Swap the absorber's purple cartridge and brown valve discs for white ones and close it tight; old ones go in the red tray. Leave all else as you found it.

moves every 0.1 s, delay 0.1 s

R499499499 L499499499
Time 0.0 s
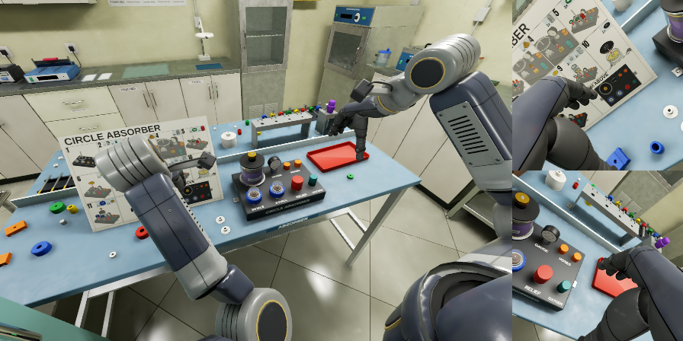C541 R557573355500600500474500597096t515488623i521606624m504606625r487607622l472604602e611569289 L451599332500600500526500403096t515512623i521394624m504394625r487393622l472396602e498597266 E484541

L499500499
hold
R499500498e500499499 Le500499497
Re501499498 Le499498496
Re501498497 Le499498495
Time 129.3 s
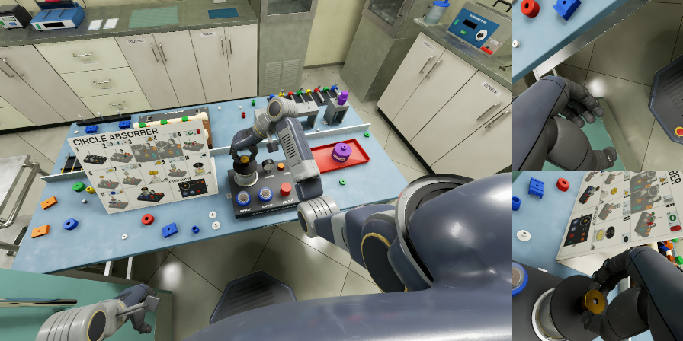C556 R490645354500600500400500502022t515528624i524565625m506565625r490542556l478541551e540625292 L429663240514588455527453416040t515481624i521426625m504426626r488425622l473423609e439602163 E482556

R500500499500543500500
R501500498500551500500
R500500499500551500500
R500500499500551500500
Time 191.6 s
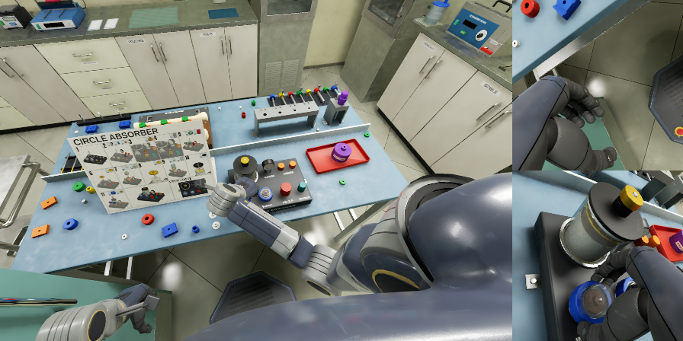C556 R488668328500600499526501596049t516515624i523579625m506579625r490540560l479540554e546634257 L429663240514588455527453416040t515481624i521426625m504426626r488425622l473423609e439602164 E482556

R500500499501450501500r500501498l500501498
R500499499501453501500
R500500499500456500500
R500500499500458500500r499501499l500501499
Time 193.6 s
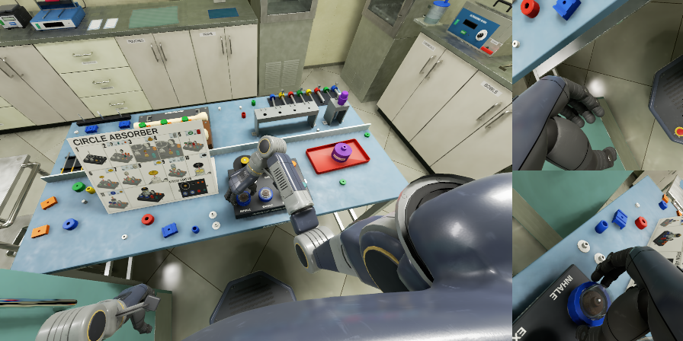C556 R488668327500600500403500477058t515510624i524583625m506583625r490542557l478542552e540633266 L429663240514588455527453416040t515481624i521426625m504426626r488425622l473423609e439602163 E482556

R501499499501554500500r500498507l500499504
R500500500501553500500r500499505l500499502
R500500500501548500500r500500504l500500502
R500499500501544500500r500500502
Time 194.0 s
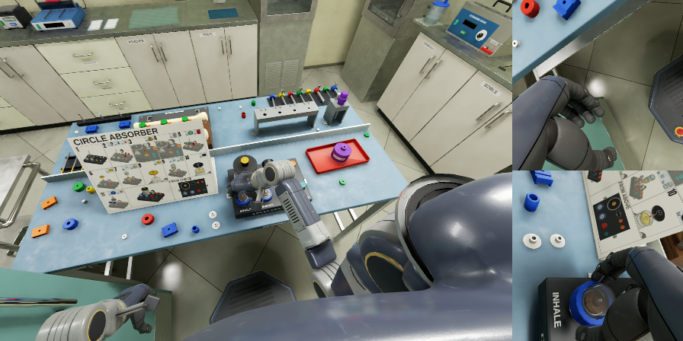C556 R488668328501600500415501553058t515510624i524583625m506583625r490540564l478540556e549634250 L429663240514588455527453416040t515481624i521426625m504426626r488425622l473423609e439602164 E482556

R500499499500543501500r500500502
R500500499500543501500l500500502
R500500500500544500500
R500500501500547500500
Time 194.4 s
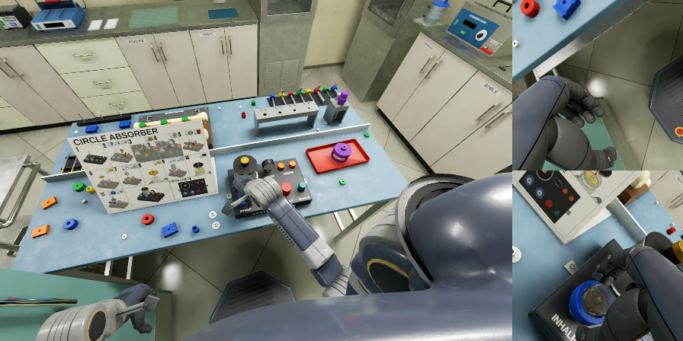C556 R488668327500600499464501593058t515510624i524583625m506583625r490540566l478540558e551634250 L429663240514588455527453416040t515481624i521426625m504426626r488425622l473423609e439602164 E482556

R501500501500549500500l501499501
R501499501500552499500
R501499501500554499500
R501500500500554500500e459494532
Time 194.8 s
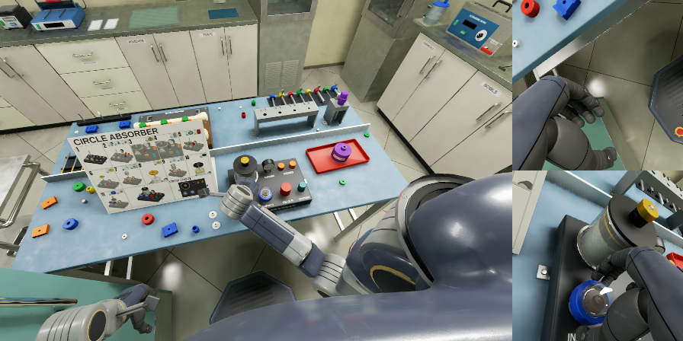C556 R488668328500600500537500593058t515510624i524583625m506583625r490540566l479539560e541634263 L429663240514588455527453416040t515481624i521426625m504426626r488425622l473423609e439602164 E482556

R501500500500550500500t500505500i500496500m500496500
R500499499499531500500i500495500m500495500
R501499499t500505500i500495500m500495500
R502500499499500500500t500504500i499500500m500499500
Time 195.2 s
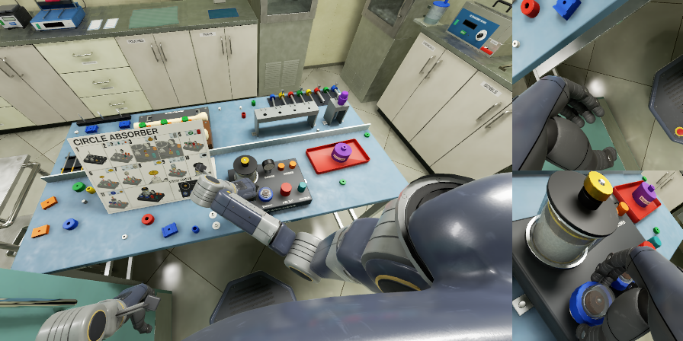C556 R488668328500600500582500557052t515514624i524580625m506580625r490540566l479539560e531631270 L429663240514588455527453416040t515481624i521426625m504426626r488425622l473423609e439602163 E482556

R502500498500494500500t500499500
R501500499500476500500t500505500i500497500m500497500
R501499499500456500500t500510499i500494500m500495499r500500497l500500498
R501499499500447500500t500514498i500492499m500493498l501500497
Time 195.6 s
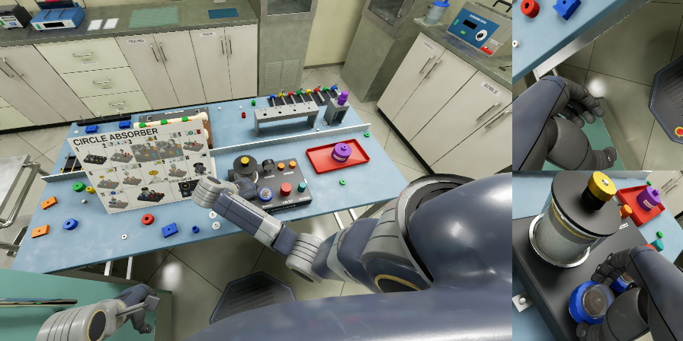C556 R488668328500600500565500576050t515515625i524579625m506580626r490540566l479539559e538633265 L429663240514588455527453416040t515481624i521426625m504426626r488425622l473423609e439602164 E482556

R501499499500446500500r500500497
R501498499500448501500t500513498i499492499m500493498r500500497l501501497
R501498499500450501500m500493499r500500497
R501498499501453501500r500500497l500500498
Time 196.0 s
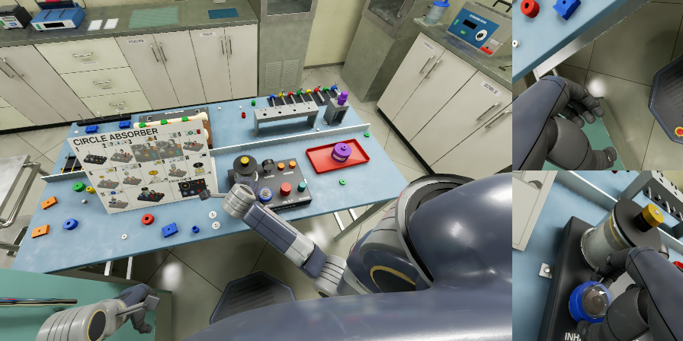C556 R488668328500600499491501600048t516516624i524579625m506579625r490540562l479540556e550634251 L429663240514588455527453416040t515481624i521426625m504426626r488425622l473423609e439602164 E482556

R501498499501455501500t499512498r500500497l500500498
R501498500500457501500
R500498500500457501500r500501498l500501498
R500498500500456501500
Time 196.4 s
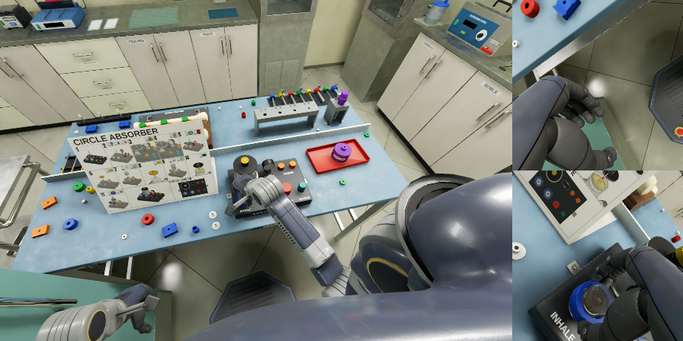C556 R488667328500600500432501573048t515516624i524579625m506579625r490540559l479540553e550634249 L429663240514588455527453416040t515481624i521426625m504426626r488425622l473423609e439602164 E482556

R501499500500453500500
R501499500500450500500t501513498r499501499l500501499
R500498500500464501500
R500497500500485501500
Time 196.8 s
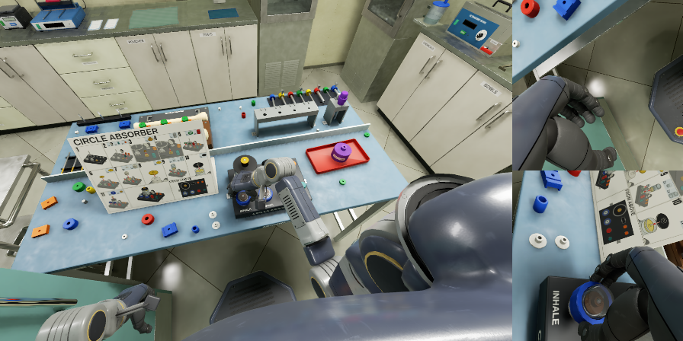C556 R488667328500600500401500513048t514515624i524578625m506579625r490541557l478541552e543634261 L429663240514588455527453416040t515481624i521426625m504426626r488425622l473423609e439602164 E482556

Rr500501499
hold
hold
hold
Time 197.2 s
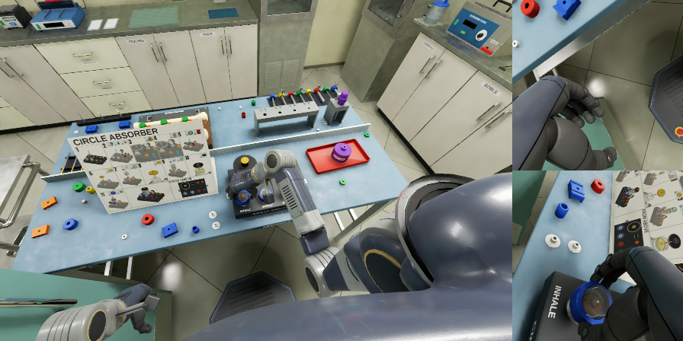C556 R488666328500600500400500506048t514515624i524578625m506579625r490542556l478542551e542634262 L429663240514588455527453416040t515481624i521426625m504426626r488425622l473423609e439602164 E482556

hold
hold
R501493500
R501485499
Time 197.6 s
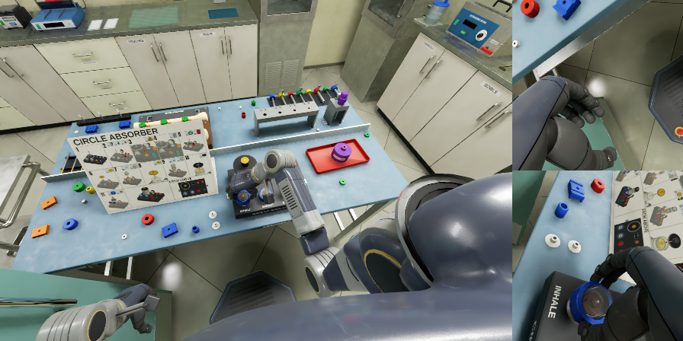C556 R488666328500600500400500506048t514515624i524578625m506579625r490542556l478542551e542634262 L429663240514588455527453416040t515481624i521426625m504426626r488425622l473423609e439602164 E482556

R501478499
R499476499
R493480498500503500500
R485487496500506500500
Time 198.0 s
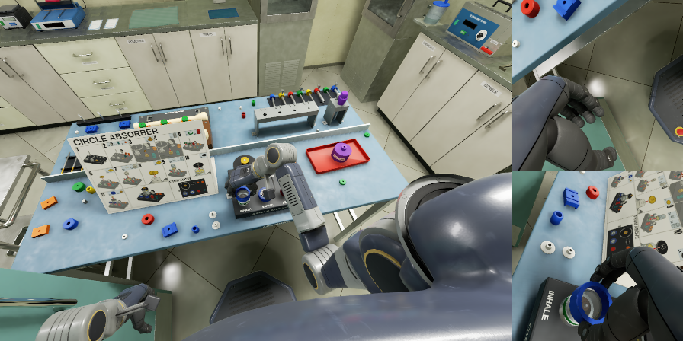C556 R487657328500600500400500507048t514515624i524578625m506579625r490542556l478542551e541634264 L429663240514588455527453416040t515481624i521426625m504426626r488425622l473423609e439602164 E482556

R472495493500509500500
R461501491500511500500
R455507490500512500500
R452511489500512500500
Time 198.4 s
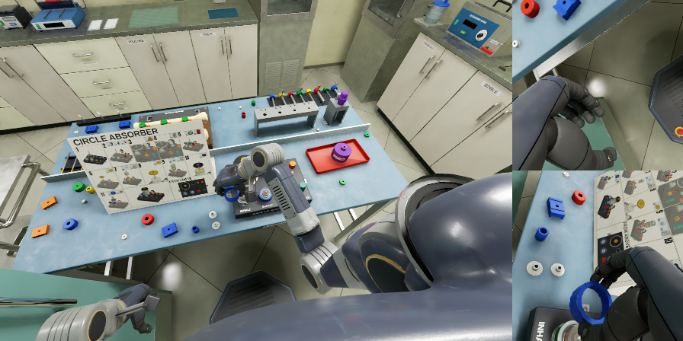C556 R474656325500600500402500521048t514515624i524578625m506579625r490542556l478542551e539634265 L429663240514588455527453416040t515481624i521426625m504426626r488425622l473423609e439602164 E482556

R452514489500512500500
R453517490501512501500
R456522490501511501500
R459525490500511500500
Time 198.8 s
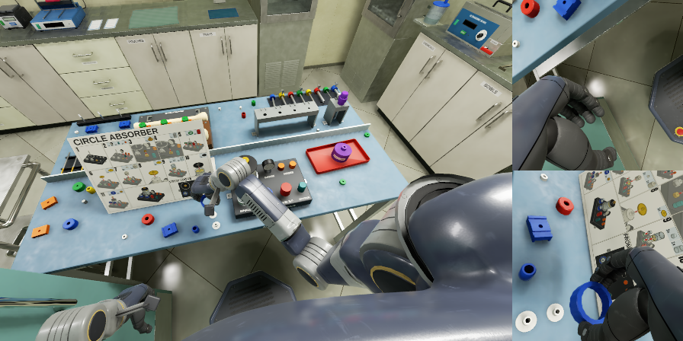C556 R453663321500600500408500538048t514515624i524578625m506579625r490542556l478542551e535633268 L429663240514588455527453416040t515481624i521426625m504426626r488425622l473423609e439602164 E482556

R466528492500511500500
R476530494501510501500
R488528497501507501500
R496522499
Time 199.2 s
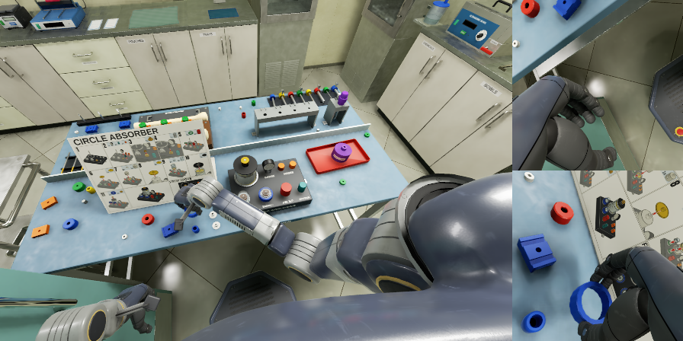C556 R439675318500600500414500552048t514515624i524578625m506579625r490542556l478542551e530632269 L429663240514588455527453416040t515481624i521426625m504426626r488425622l473423609e439602164 E482556

R500514499
R502509499t501510499i499495499m500495499
R502504500500501500500t500503500i500498500m500498500
Rt500499500i500501500m500501500
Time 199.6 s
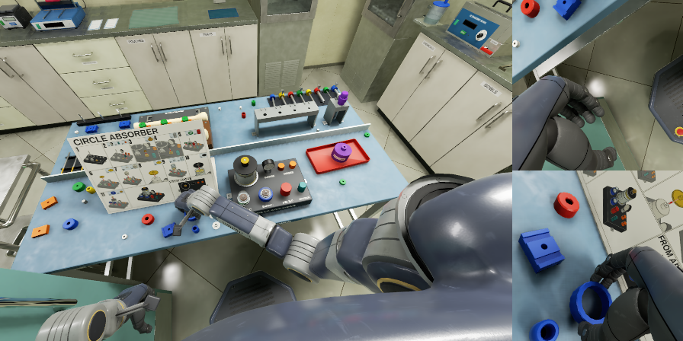C556 R439681318500600500415500553049t515515624i524578625m506579625r490542556l478542551e530632269 L429663240514588455527453416040t515481624i521426625m504426626r488425622l473423609e439602164 E482556

Rt500498500i500502500m500502500
Rt500497500i500503500m500504500
Rt500497500i500504500m500504500
Ri500503500m500502500r500499501l500499501
R501498499r500497503l500499504
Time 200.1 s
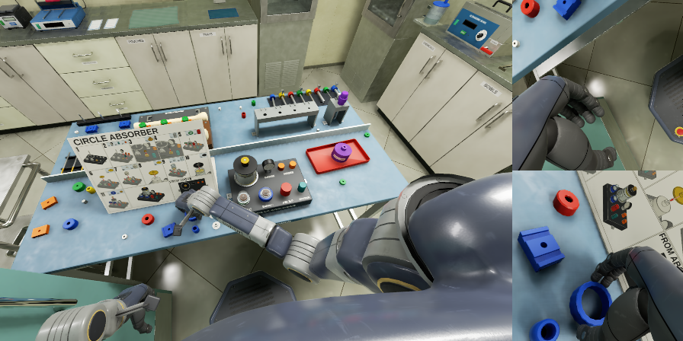C556 R439681318500600500416500554058t514511624i524583625m506583626r490542557l478541551e530632269 L429663240514588455527453416040t515481624i521426625m504426626r488425622l473423609e439602164 E482556

R501493499r500499506l500499503
R502486499r500499504l501499506
R506477500500501500500r500500503l501499504
R512471502500503500500r500500502l501499504
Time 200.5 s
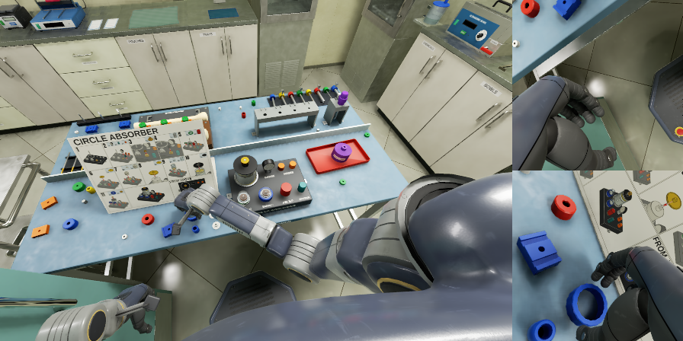C556 R440675318500600500416500554058t514510624i524583625m506583626r490540562l479539558e531632269 L429663240514588455527453416040t515481624i521426625m504426626r488425622l473423609e439602164 E482556

R524469505500506500500r500500502
R535470506500508500500t501505500i500496500m500496500r500500503
R542473508500508500500i500495500m500495500
R545476509500508500500t500505500i500495500m500495500
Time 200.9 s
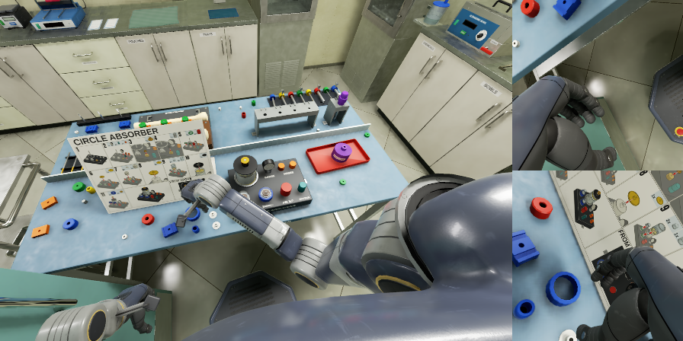C556 R453663321500600500422500563052t515514624i524580625m506580626r490540565l479539560e537633265 L429663240514588455527453416040t515481624i521426625m504426626r488425622l473423609e439602164 E482556

R546479509500508500500t500501500i500499500m500499500
R547483509500509499500t500506500i499497500m500497499r500500499l500500499
R548487509500509499500t500502500i500498500m500498500r500500501l500501500
R547490509500509499500t500506499i500496499m500496499r500501500l500500499
